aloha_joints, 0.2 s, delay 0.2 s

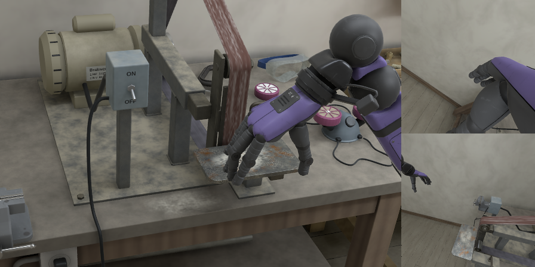R joints 8 70 81 11 -115 -16, 657 -75 1224, 0 0 -100, 100 0 0, 93, tips 15 -10 122, 21 103 119, 4 105 123, -13 105 119, -28 101 98. Torso joints 288. Base. Camera 1064 671 1808, -31 -79 -53, -95 32 7
[0.136, 1.227, 1.415, 0.194, -2.006, -0.285, 1.00, 0.015, -0.010, 0.122, 0.021, 0.103, 0.119, 0.004, 0.105, 0.123, -0.013, 0.105, 0.119, -0.028, 0.101, 0.098, 0.288, 0.000, 0.000, 0.000]

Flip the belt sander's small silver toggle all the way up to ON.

[0.136, 1.227, 1.414, 0.194, -2.007, -0.284, 1.00, 0.015, -0.010, 0.122, 0.021, 0.103, 0.119, 0.004, 0.105, 0.123, -0.013, 0.105, 0.119, -0.028, 0.101, 0.098, 0.288, 0.097, 0.001, -0.001]
